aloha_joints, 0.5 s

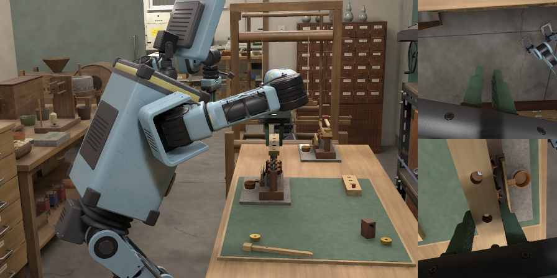R joints 136 26 -100 102 -74 85 14, 477 -89 197, 0 -1 -100, -86 50 0, 36. L joints 153 67 -107 114 109 -99 0, 428 348 263, 0 0 -100, -73 -69 0, 14. Torso joints 400. Base. Camera -459 -1705 671, 38 89 -24, 92 -40 -3
[2.669, 1.165, -1.876, 1.986, 1.896, -1.722, -0.008, 0.12, 2.369, 0.462, -1.751, 1.781, -1.295, 1.486, 0.236, 0.32, 0.400, 0.000, 0.000, 0.000]

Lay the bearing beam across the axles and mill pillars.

[2.669, 1.165, -1.876, 1.986, 1.896, -1.721, -0.008, 0.12, 2.346, 0.458, -1.761, 1.790, -1.320, 1.464, 0.247, 0.23, 0.400, 0.000, 0.000, 0.000]
